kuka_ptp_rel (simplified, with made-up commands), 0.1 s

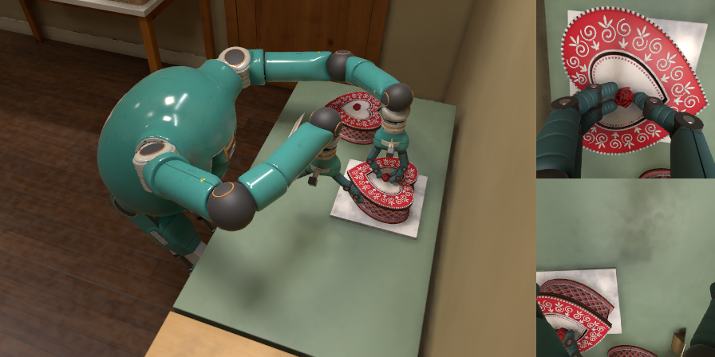R joints 137 62 -82 107 -68 91 74, 470 -96 936, 0 -1 -100, -100 -2 0, 126, tips 0 -102 126, 12 102 129, -12 102 129. L joints 116 47 -57 76 -90 96 -121, 615 67 900, 7 -18 -98, -100 -7 -6, 18, tips 0 18 144, 12 -17 147, -12 -17 146. Torso joints 328. Base. Camera 646 -878 1838, -26 64 -73, 93 36 -2

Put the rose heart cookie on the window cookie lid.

R: GRIP(125.9)
L: PTP_REL {A1 -0.01, A2 0.04, A3 0.02, A4 0.07, A5 0.01, A6 0.00, A7 0.03}
L: GRIP(29.9)
L: SET_thumb({thumb_x 0.0, thumb_y 4.4, thumb_z 0.2})
L: SET_index({index_x 0.0, index_y -4.8, index_z 0.0})
L: SET_middle({middle_x 0.0, middle_y -4.3, middle_z 0.2})
